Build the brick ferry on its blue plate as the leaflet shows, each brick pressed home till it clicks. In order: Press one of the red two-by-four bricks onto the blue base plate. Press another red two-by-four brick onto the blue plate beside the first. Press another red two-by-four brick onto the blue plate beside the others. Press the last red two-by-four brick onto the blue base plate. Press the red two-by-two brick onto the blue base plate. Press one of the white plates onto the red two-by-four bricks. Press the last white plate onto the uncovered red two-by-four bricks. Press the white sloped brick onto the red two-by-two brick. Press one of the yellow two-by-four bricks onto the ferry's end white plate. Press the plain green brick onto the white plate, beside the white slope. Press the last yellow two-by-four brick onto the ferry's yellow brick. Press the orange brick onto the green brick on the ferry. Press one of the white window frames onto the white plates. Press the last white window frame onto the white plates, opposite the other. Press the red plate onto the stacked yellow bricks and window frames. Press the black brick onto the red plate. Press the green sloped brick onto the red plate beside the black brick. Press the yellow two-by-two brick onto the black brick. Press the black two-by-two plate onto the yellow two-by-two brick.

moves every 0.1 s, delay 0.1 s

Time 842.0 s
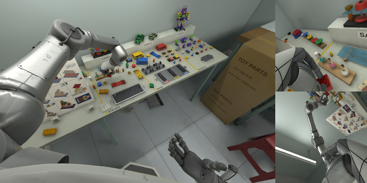C553 R540592266475405517425531558104t509490633i525612635m507613635r489613631e569620155 L445653410500599516600499507006t517466622i518435624m507453574r489455566e433550345

L494449487500485497500t500495499i501505498m500499498r500499498
L492449485500482496500t500495499r500499497
L490450484500480496500t500494498i501506498m500499497
L489451483500478496500t500494498m500500497r500499497
L487454482501475496500t500494498m500500497
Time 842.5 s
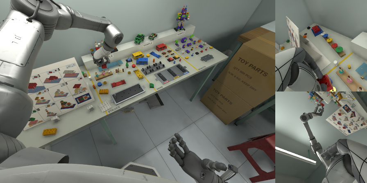C553 R540592266475405517425531558104t509490633i525612635m507613635r489613631e569620155 L441626403501598518592492538006t517465623i519435624m507452571r489454563e420532342

L485457482501472496500t500494498i501506497
L485462483501471496500e482482491
L484468484501471497500
L484473486501471498500
L484477488501472498500
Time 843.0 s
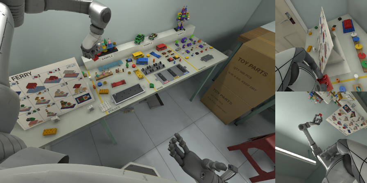C553 R540592266474405517425531558104t509490633i525612635m507613635r489613631e569620155 L433606394498598521560484578006t517466623i518435624m507452569r489454561e409522337

L484481489501472499500
L484485490501471499500
L484488492501471499500t500494498m500499499r500500499
L485490493501473500500t500494498
L487493494501476500500t500494498
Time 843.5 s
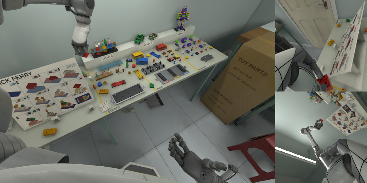C553 R540592266474405517425531558104t509490633i525612635m507613635r489613631e569620155 L425598390489597521516481597006t517466623i518435624m507452568r489454561e401522333

L490495496500481500500t500494498
L494497497500489500500t500495498i501505498
Lt500494498i501506498
Lt500496498i501504498m500501501r500500501
Lt500497499i501503499m500501503r500501502
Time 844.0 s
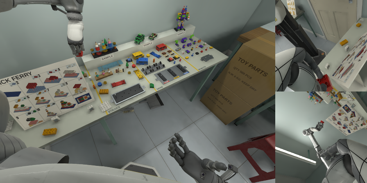C553 R540592266474405518425531558104t509490633i525612635m507613635r489613631e569620155 L420596388484597517488481597007t517466622i519435624m507451568r489454560e397522331

Lt499497499m500501504r500501503
Lt499497499m500501504r500501503
Lt499497499
L502499498
hold
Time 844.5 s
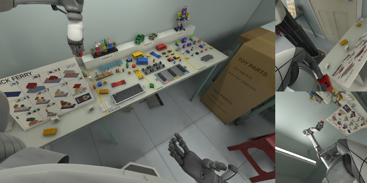C553 R540592266474405518425531558104t509490633i525612635m507613635r489613631e569620155 L420596388484597517488481597006t517466622i519435624m507453573r489455564e397522331

hold
hold
B499503500
B495511500
B490523500
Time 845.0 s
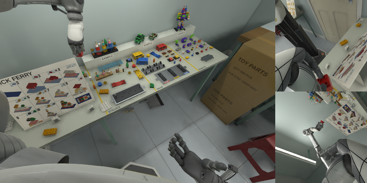C553 R539592266475405518425531558104t509490633i525612635m507613635r489613631e568620155 L419596388483597517488481597006t517466622i519435624m507453573r489455564e395522330

L496499498 B485535501
B481544501
B478551501
B476556501
B475557501
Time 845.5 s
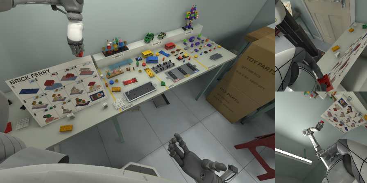C553 R540592266474405517425531558104t509490633i525612635m507613635r489613631e572620156 L420596388484597517488481597006t517466622i519435624m507453573r489455564e400522331

B476555501
B478551501
B481545501
B484537501
B489526500
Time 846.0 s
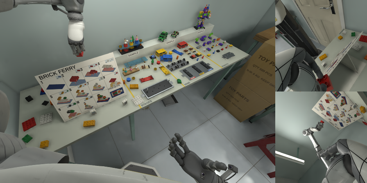C553 R541592267474405518425531559104t509490633i525612635m507613635r489613631e571620156 L421596388484597517488481597006t517466622i519435624m507453573r489455564e399522331

B494514500
hold
hold
hold
hold
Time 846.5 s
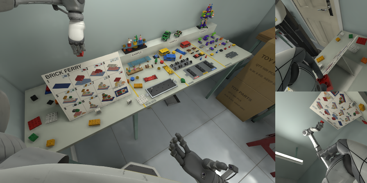C553 R540592267475405518425531558104t509490633i525612635m507613635r489613631e568620155 L420595388483597517488481597006t517466622i519435624m507453573r489455564e397522331

hold
hold
hold
hold
hold
